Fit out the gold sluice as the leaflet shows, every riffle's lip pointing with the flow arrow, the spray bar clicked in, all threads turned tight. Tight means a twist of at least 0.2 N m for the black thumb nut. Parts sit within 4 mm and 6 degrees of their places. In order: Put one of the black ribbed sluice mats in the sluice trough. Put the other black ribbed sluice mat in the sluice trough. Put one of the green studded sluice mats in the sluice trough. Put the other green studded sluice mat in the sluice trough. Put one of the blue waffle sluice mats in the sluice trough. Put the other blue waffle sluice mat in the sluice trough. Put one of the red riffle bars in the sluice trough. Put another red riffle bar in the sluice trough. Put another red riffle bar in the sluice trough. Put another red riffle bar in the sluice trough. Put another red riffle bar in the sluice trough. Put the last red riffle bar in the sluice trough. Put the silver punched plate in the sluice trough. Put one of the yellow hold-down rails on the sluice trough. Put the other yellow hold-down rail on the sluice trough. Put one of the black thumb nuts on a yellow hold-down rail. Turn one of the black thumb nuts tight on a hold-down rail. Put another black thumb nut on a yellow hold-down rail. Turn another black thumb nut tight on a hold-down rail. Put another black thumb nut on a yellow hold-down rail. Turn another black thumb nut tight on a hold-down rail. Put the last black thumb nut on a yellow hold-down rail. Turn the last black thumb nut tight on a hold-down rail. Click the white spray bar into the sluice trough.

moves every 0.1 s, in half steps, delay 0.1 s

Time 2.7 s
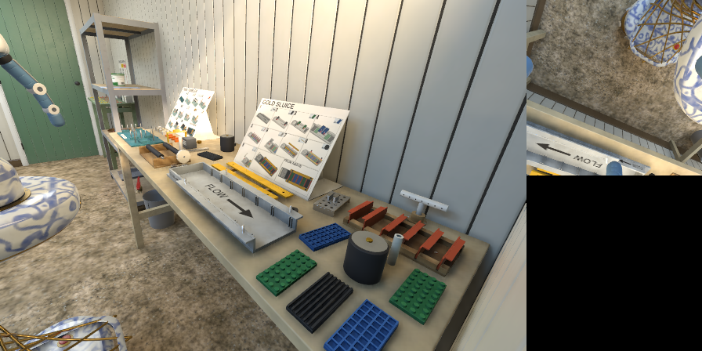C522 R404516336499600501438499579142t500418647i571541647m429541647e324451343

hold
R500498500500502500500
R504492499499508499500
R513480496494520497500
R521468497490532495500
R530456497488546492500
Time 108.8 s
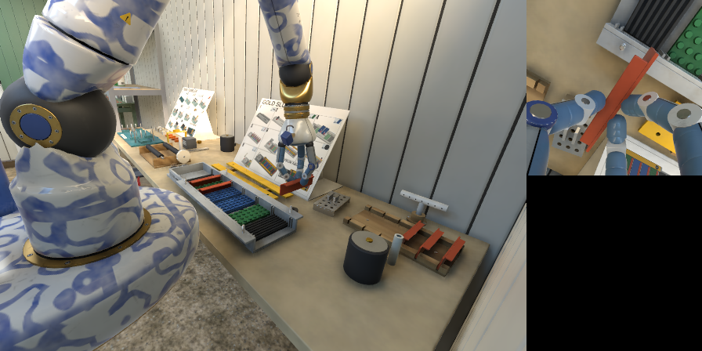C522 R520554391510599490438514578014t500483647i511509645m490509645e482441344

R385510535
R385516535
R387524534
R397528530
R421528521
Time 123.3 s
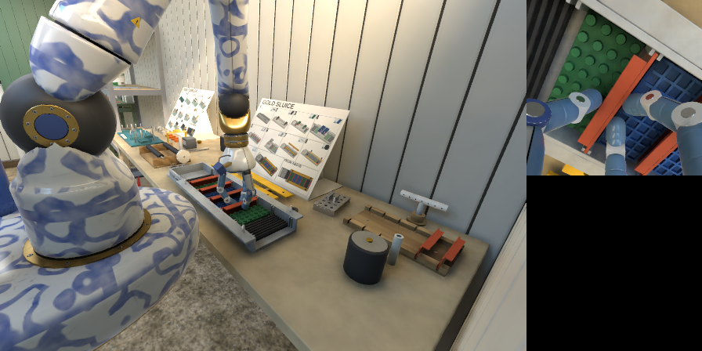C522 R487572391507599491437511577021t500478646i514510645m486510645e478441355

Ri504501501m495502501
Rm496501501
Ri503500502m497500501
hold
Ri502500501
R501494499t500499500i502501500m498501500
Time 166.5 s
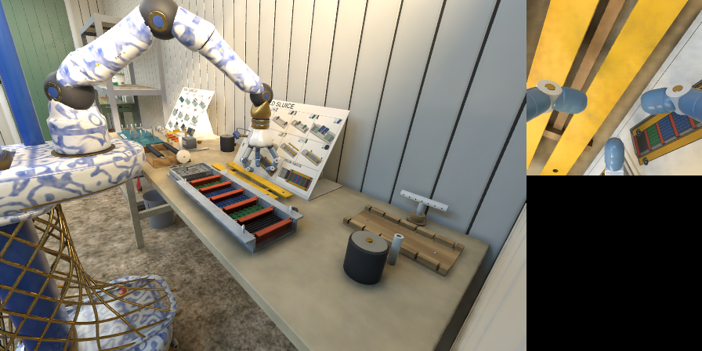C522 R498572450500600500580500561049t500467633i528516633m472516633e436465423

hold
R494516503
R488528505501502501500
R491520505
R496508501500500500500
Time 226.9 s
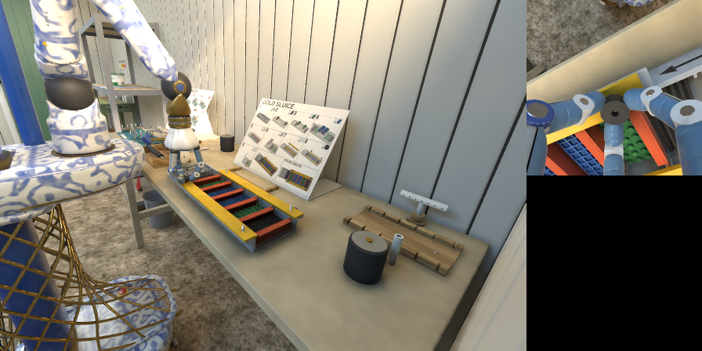C522 R443567416500600500541500591020t500482646i517508646m485508646e398441395

R503498500501606499500
R501498501501606501500
R503498500501606501500
R503500500500608500500e503492530
R501498501499608499500
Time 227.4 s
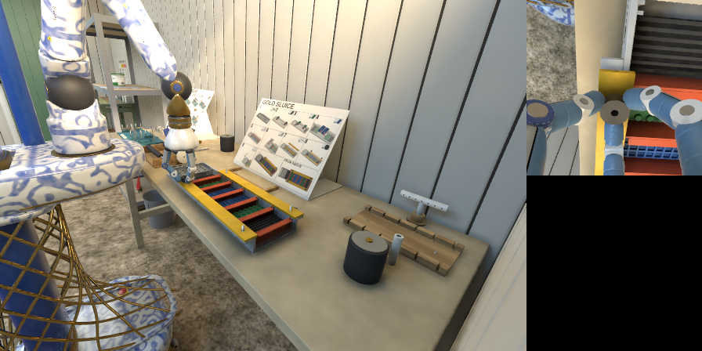C522 R443567416499600500599501514020t500482646i517507646m485508646e399437405

R503498500500606500500
R503498500501606499500i483494491m514492492
R503498500501606499500
R503498500500606500500e505496523
R503498500500606500500
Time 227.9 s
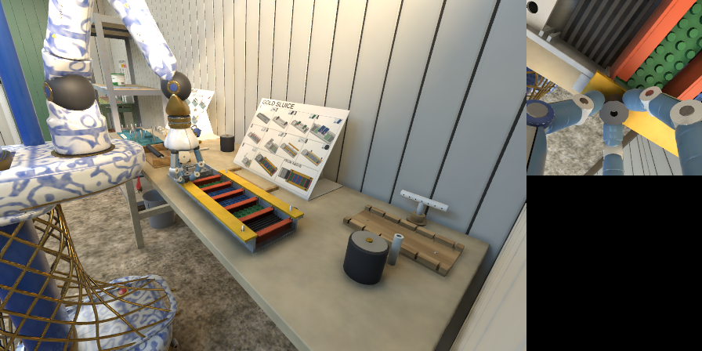C522 R443567416500600500564501423020t500482646i516508646m484508646e400435413

R503498500499606499500
R503498500499606499500t500512494i485494493
R503498500501606499500
R501498499501606499500e502498517
R501498499500606500500
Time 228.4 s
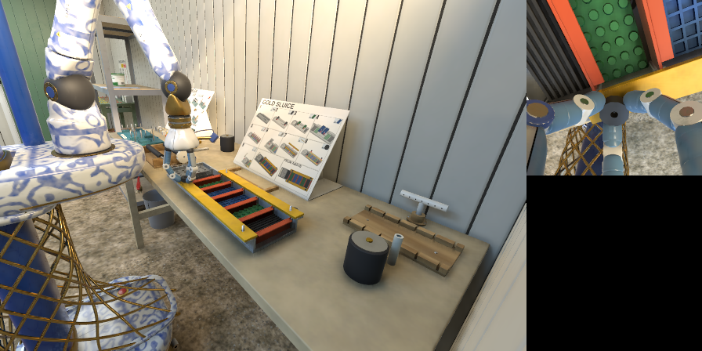C522 R443567416500600501470501405020t500482646i515509646m483508646e401435420

R501498499500606500500i486492492m517492491
R501498499500606500500
R501498499500606500500
R501498499500598500500e502500517
R501498499499562499500
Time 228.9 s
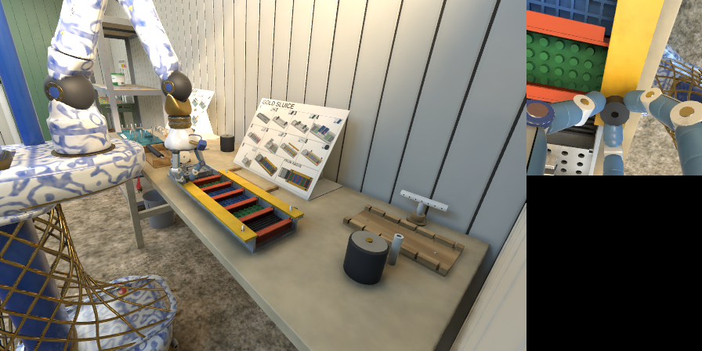C522 R443567416500600501404500474020t500483645i516509646m484508646e403435426

hold
R501498499500502500500
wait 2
Rt500508496i489493494m512493494
Rt500503499i496498498m504498498
Rt500499500i501500500m499500500
Ri501500500m499500500
Rt500498500i501500500m499500500
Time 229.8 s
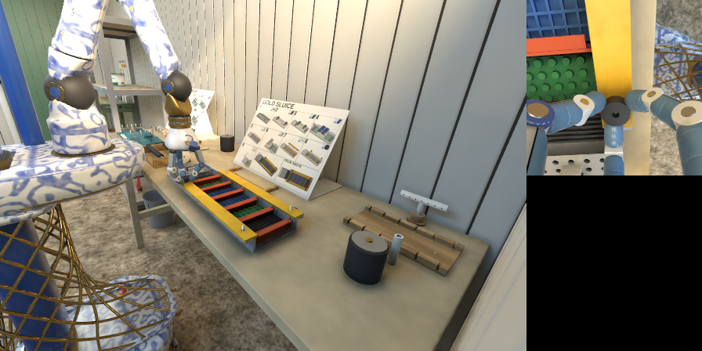C522 R443567416500600500400500492023t500482646i517510647m482510647e403435427

Rt500497500i502501500m499501500
Rt500497500i503501500m498501500
Rm498501499
hold
Rt500498501i501501500m499501500
R499500501499494501500t500498501i501501500
R499500501499456501500t500498501
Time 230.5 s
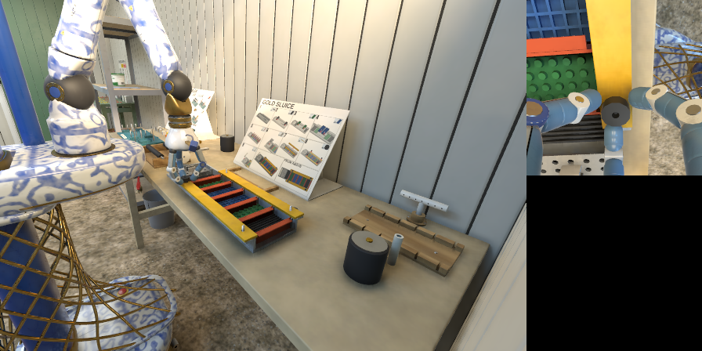C522 R443567416500600500400500491030t500478646i520511647m479511646e403435427

R500500500500416500500t500498500
R500500500500398500500
R500500500500392500500t500499500
R500500500500394500500
R500500500499394501500e494502470
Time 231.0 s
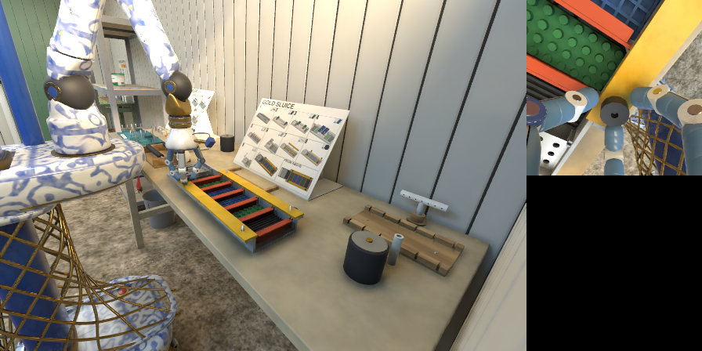C522 R443567416500600500431500427033t500476646i521512647m479512647e402435423

R500500500499394501500
R500498497501394501500
R500500500501394501500
R500500500500394500500
R500500500500394500500
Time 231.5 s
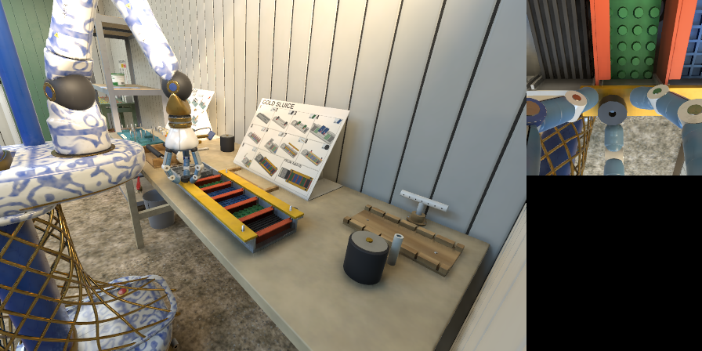C522 R443567416500600500525500403033t500475646i521512647m479512647e401435416

R500500500500394500500
R500500500500394500500e496504469
R500500500500394500500
R499500499500394500500
R500500500500394500500
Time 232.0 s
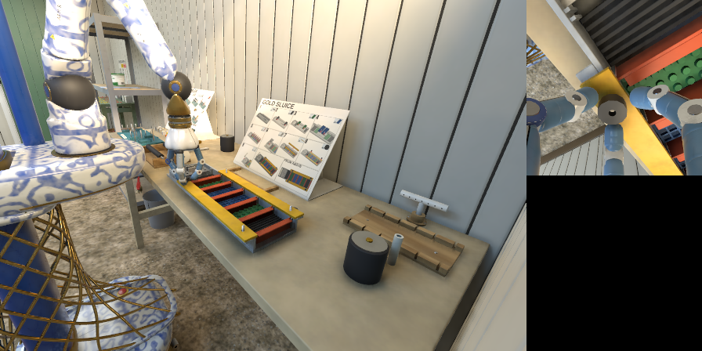C522 R443567416500600500595500469033t500475646i521512647m479512647e400436409

R500500500499394501500
R500500500499394501500e496512463
R500500500500394500500
R500500500500394500500
R500500500500394500500
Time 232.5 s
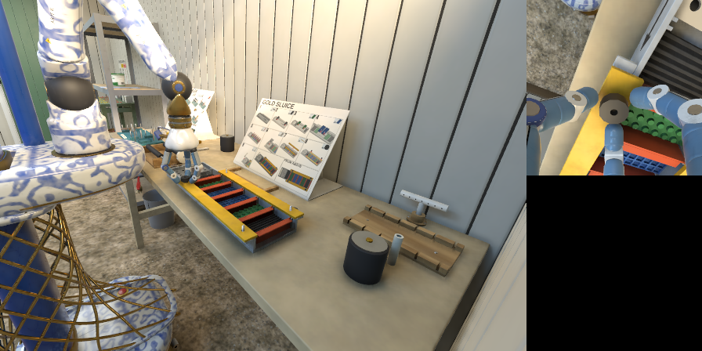C522 R443567416500600500577500564033t500475646i521512647m479512647e398439400

R500500500500394500500e493516457
R500500500500394500500
R500500500499396499500
R500500500499394499500e493524457
R499500499500400500500t500503500i497498500m503499500
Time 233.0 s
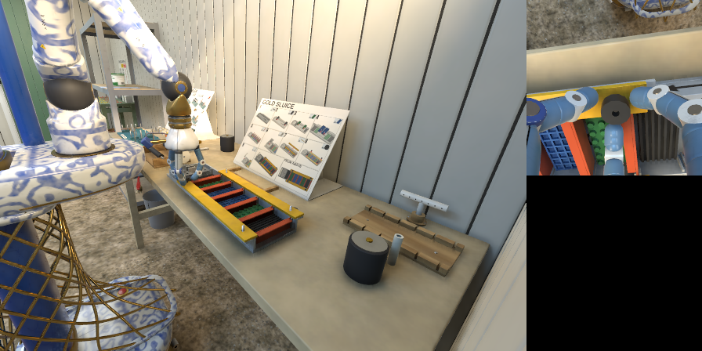C522 R443567416500600500487500599033t500475646i521512647m479512647e397443390

R499500499500440500500t500505500i495497500m505498500
R501500501500480500500t500505500
Rt500505500i495497500m505497500
R500500500t500505500i499499499m504497500
Rt500502499i494497497m504497498
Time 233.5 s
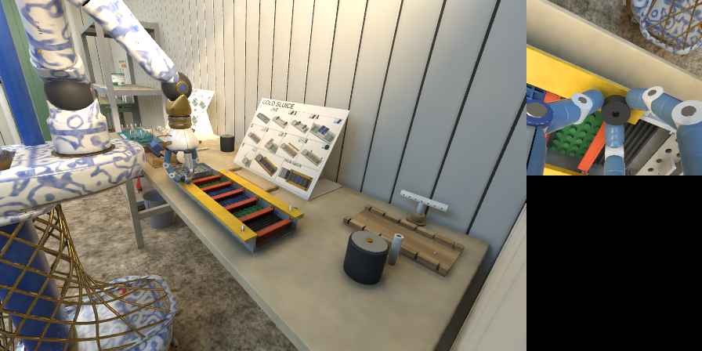C522 R443567416500600500443500582023t500481647i518510647m483510647e396447384

Rt500505497i490494495m509495495
Rt500507495i487493493m511494493
Rt500507496i488493494
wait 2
R500498500500544500500
R500498500500588500500
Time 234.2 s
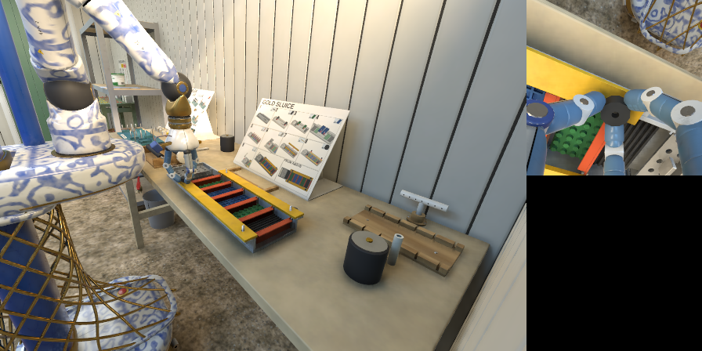C522 R443567416500600500447500585020t500483645i517509646m484509646e396447384

R500498500500604500500t500507497i487494494m511493494e504476540
R500498500500608500500t500509497i485494493m512492494
R500498500500608500500t500510496i483493492m514491493
R501498501500606500500t500510495i483492491m514491492
R503498500500606500500t500511495e504486534
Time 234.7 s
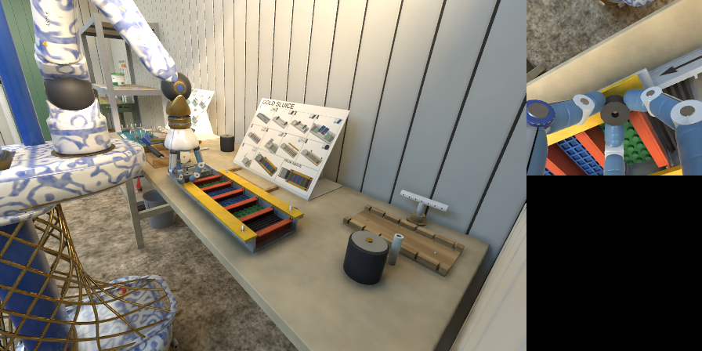C522 R443567416500600500542500591020t500483646i517509646m485509646e398441395

R501498499501606499500
R501498499501606499500
R503498500500606500500
R503498500500606500500
R503498500500606500500e502492526
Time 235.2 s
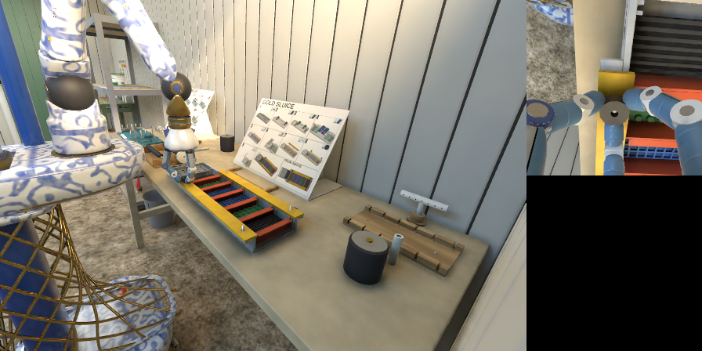C522 R443567416500600500599500513020t500482646i517508646m485508646e399437405

R503498500501606499500
R503498500501606499500t500512494i483494492
R503498500500606500500
R503498500500606500500
R501498499500606500500
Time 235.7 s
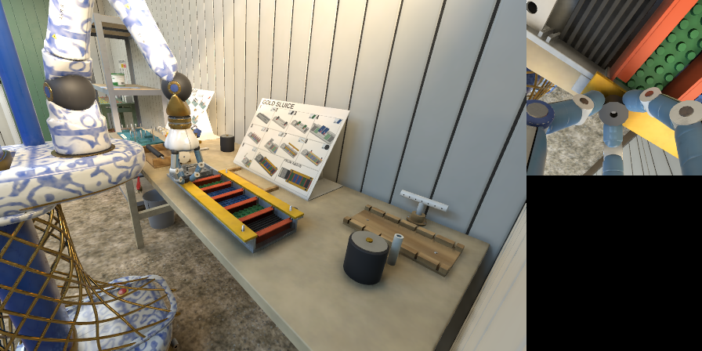C522 R443567416499600500564500424020t500482646i515508646m484508646e400436413

R501498499500606500500e502496520
R503498500500606500500
R501498499499606499500i486493492m516493492
R501498499499606499500
R501498499500608500500
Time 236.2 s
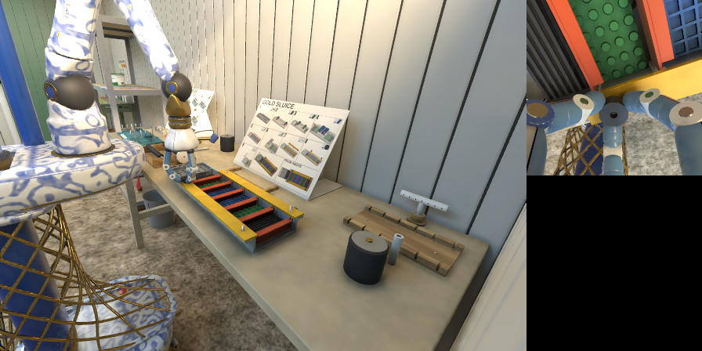C522 R443567416500600500470500405020t500482646i515509646m483508646e402435419

R501498499500606500500
R501498499500606500500e501498518
R501498499499606499500
R501498499499598499500
R501498499500562500500i486491493
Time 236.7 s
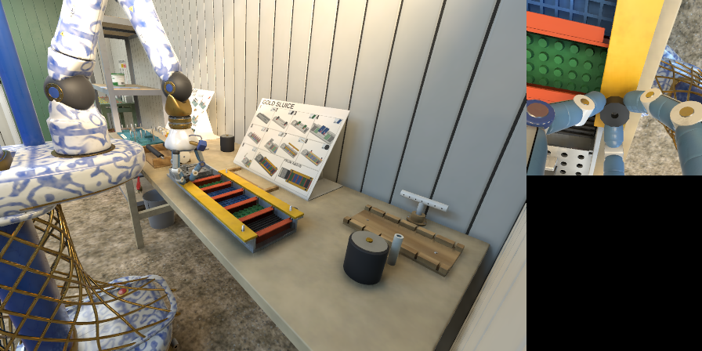C522 R443567416500600500404500474020t500483645i515509646m484509646e403435426

hold
R501498499500502500500
hold
Rt500508497i488493494m512493494
Rt500503499i496497498m504497498
Rt500499500i501500500m499500500
R500498500t500499500i501500500m499500500
Rt500498500i501501500m499500500
Rt500497500i502501500m499501500
Rt500497499i503501499m498501499
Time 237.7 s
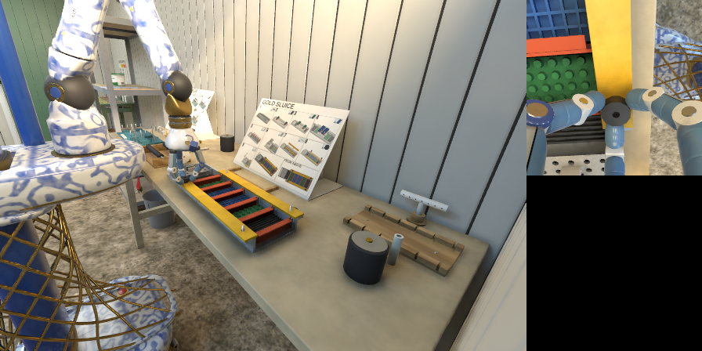C522 R443567416500600500400500492024t500482646i518511647m482511647e403435428

hold
Rt500498500i503501500
Rt500498501m499500500
R500500500500492500500t500498501i501501500
R500500500500456500500t500498501m499500501
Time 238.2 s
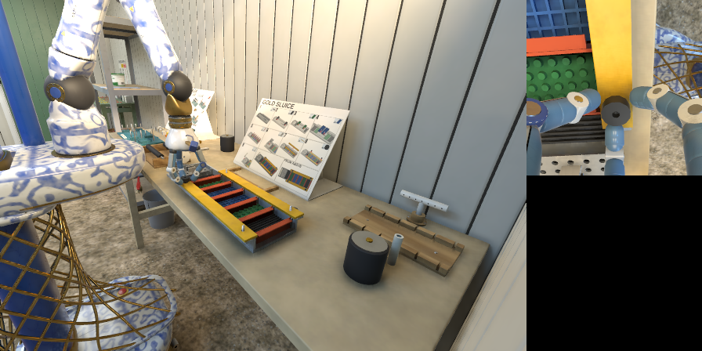C522 R443567416500600500400500491031t500478646i521512647m480512646e403435428

R499500499500416500500
R499500499500396500500e497498473
R500500500499392501500
R500500500499392501500
R500500500500394500500
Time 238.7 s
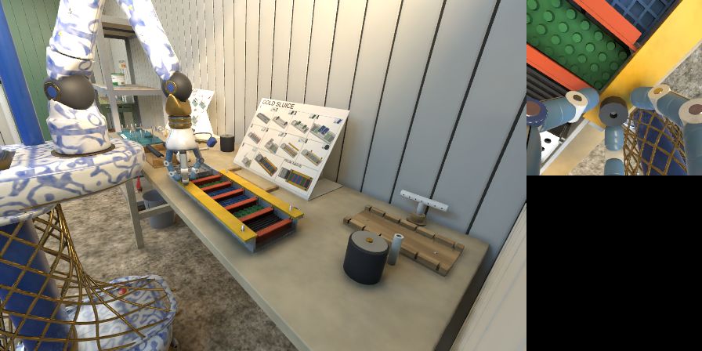C522 R443567416500600499440499420032t500476646i521512646m479512647e402435423

R500498500500394500500
R500498500500392500500e493502469
R500500500500392500500
R499500499501394501500
R500500500500394503500
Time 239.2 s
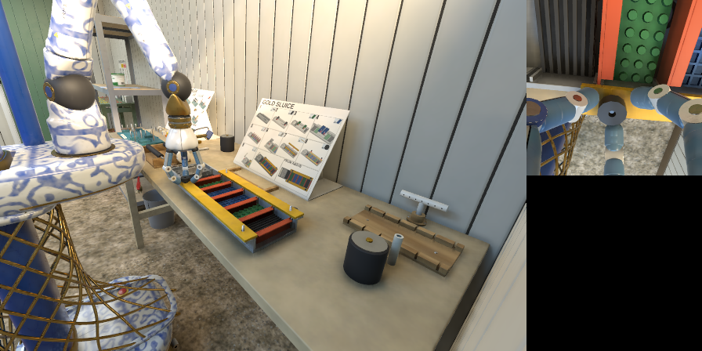C522 R443567416500600500536500407032t500476646i521512646m479512647e401435416

R500500500500394500500
R500500500500392500500
R500500500500392500500e494506467
R500500500500392500500
R500500500500394500500
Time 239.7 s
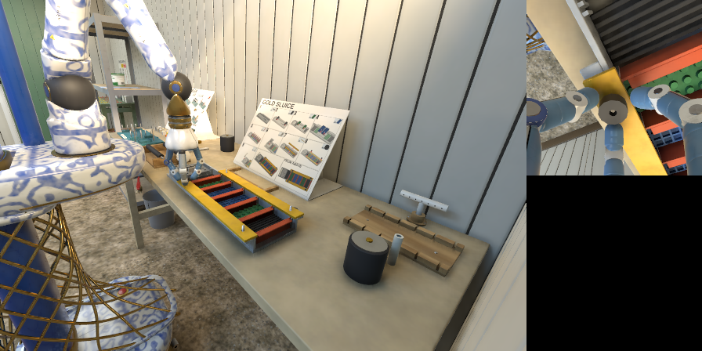C522 R443567416500600500598500482032t500476646i521512646m479512647e400436409

R500500500500394500500
R500500500500394500500e494512462
R500500500500392500500
R500500500500394500500
R500500500499392499500
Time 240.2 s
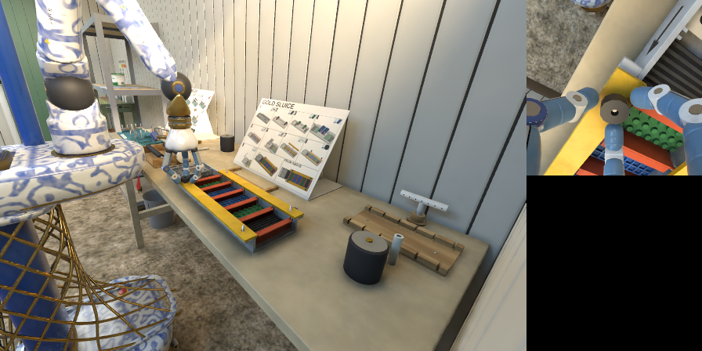C522 R443567416500600500567500574032t500476646i521512646m479512647e398439400

R500500500499394499500e494518459
R499500499500392500500
R499500499500392500500
R500500500499392499500
R500500500499400499500t500502500i498499500m503499500e496526460
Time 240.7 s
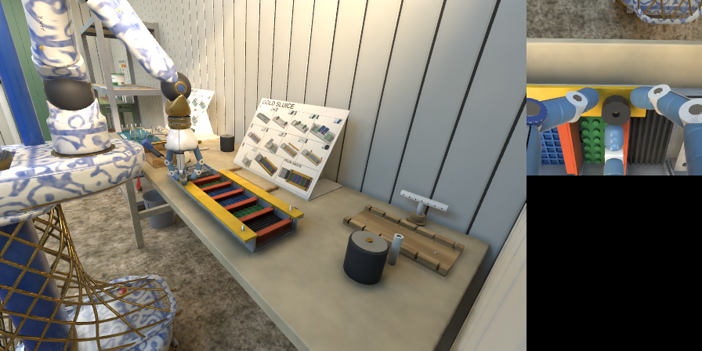C522 R443567416500600500472500596032t500476646i521512646m479512647e397444389

R500500500500438500500t500508500i493496500m508496500
Rt500507500i494497500m505497500
Rt500505498i493496497m508495497
Rt500509495i487492492m514492491
Rt500511494i484491491m517491490
